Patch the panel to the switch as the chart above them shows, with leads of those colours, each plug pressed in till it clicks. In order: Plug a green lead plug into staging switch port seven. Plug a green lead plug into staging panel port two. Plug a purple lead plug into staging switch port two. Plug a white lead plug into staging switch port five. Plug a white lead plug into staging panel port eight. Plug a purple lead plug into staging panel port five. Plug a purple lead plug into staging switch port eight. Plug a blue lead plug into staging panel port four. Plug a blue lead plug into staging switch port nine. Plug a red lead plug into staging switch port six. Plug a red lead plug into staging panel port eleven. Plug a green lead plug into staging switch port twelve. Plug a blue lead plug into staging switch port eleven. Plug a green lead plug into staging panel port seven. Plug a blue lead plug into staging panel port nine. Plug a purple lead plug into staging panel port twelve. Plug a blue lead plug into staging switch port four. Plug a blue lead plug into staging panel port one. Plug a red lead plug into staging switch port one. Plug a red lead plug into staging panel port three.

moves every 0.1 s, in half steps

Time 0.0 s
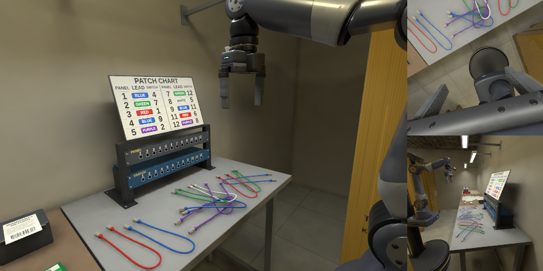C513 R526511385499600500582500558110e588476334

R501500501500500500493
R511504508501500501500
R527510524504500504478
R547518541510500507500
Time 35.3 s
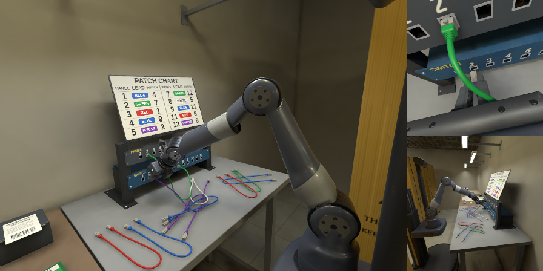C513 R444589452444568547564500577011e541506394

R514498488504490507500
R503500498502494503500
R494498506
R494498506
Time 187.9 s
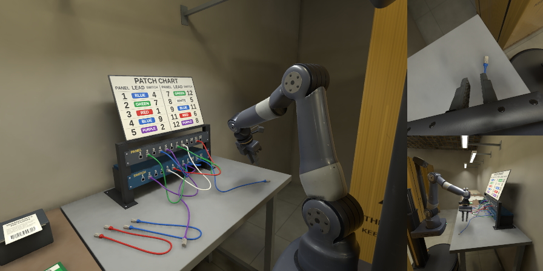C513 R561588479541588523549500413023e570497398

R569546493500544500500
R550546496500532500500
R525544498500516500500
R508532497
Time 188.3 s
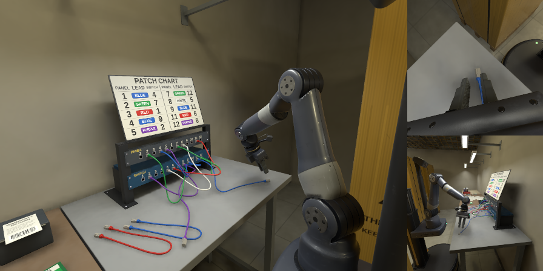C513 R570598478544589514530500405023e570499405

R502514499
R500502500
hold
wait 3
R499500498
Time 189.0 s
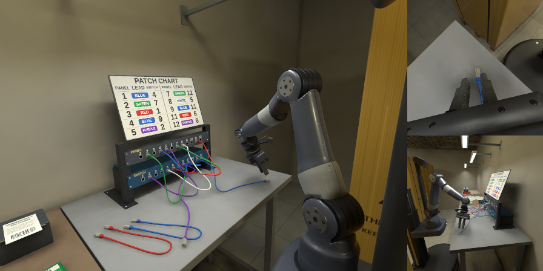C513 R570599478544588514531500405023e570500406

hold
hold
hold
R502506499506504501497
R502514496512508500500
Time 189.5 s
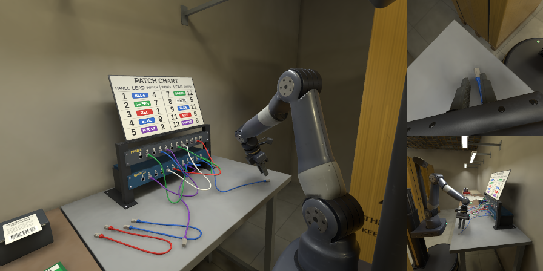C513 R570600478544588516529503404020e570500406

R504520495516510499500
R504526495517510501500
R503526498516508502500
R502524499510506501500
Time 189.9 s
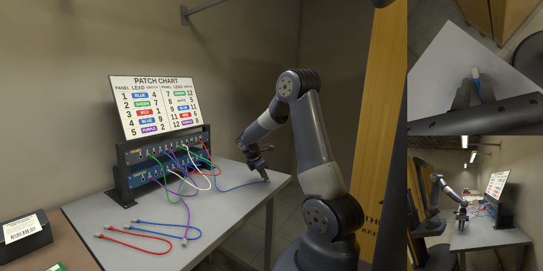C513 R571605477546586523522514403020e569500406

R500526500
R499524503
R501514502
hold
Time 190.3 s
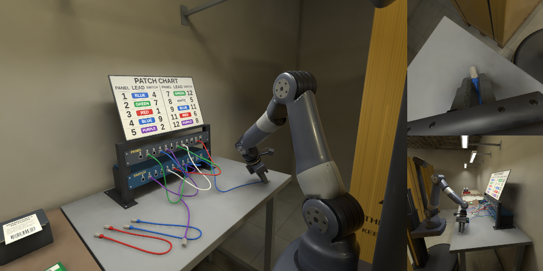C513 R570609478546586523521515403020e568501409

R502504499501500502481
hold
hold
hold
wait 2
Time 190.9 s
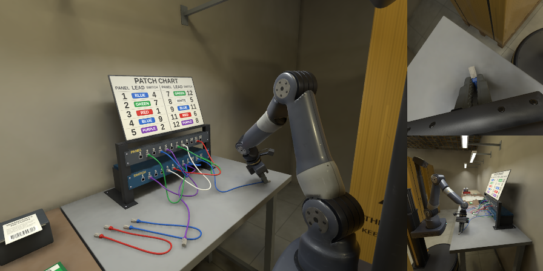C513 R570609477546586523521515403011e568501408

R501482504
R496458505500496500500
R481434503499484498500
R463426505499468498500
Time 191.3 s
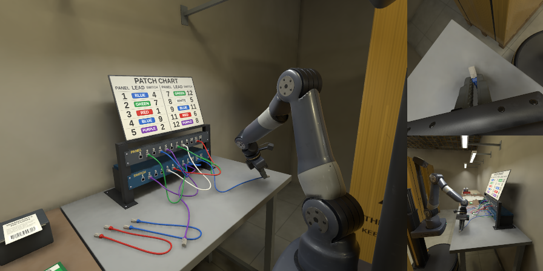C513 R568601478545586526526515405011e570499403

R446432509496454498500
R433442511496444498500
R425448513498440497500
R426452511498440497500
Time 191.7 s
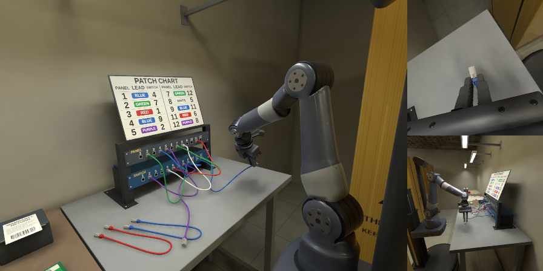C513 R554587480534585540562512422011e571496394

R426452511498440497500
R426450511498440497500
R426450511498438497500
R425450509499438496500
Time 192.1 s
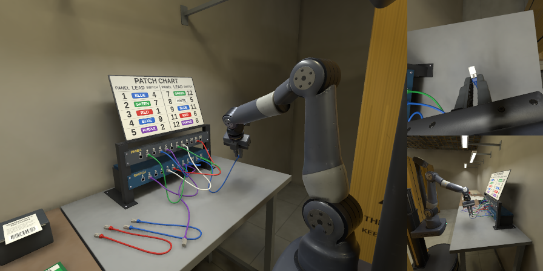C513 R538576483515585550590508458011e572495389

R423450507499438496500
R423452507499440496500
R426452508501440497500
R425454506502438496500
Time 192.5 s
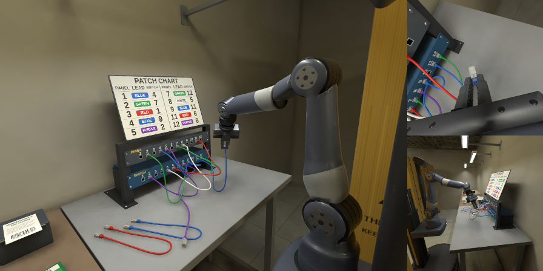C513 R521566484495585552600505502011e572495388

R425458506502438496500
R424462504502438496500
R426472503502438496500
R427482502503440498500
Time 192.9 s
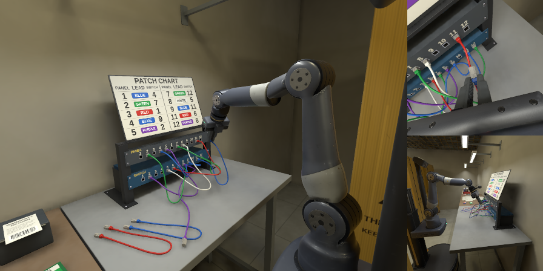C513 R504558485474585546588501548011e569496392

R431494505503446498500
R439504506503452498500
R452520510502466499500
R465530516501482502500
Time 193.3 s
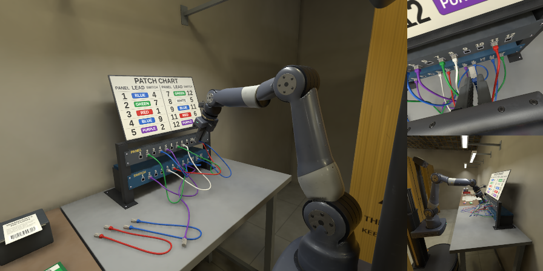C513 R491559487461584536566499575011e564498399

R475532516501492502500
R483530514
R491518508
hold
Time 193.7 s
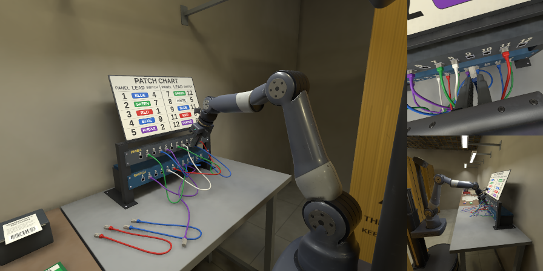C513 R486565490459584535564499577011e560501404

hold
hold
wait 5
R496496505503498501500
R488494510504496502500
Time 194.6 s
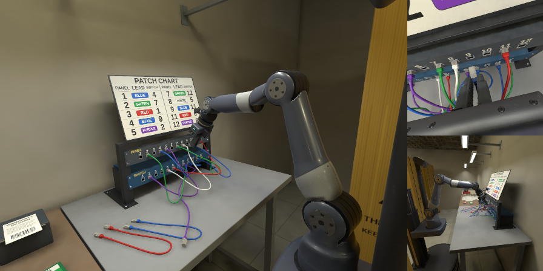C513 R486564490459584536563498577011e560501404

R486494512502498503500
R488496510
R493498507
R494498506
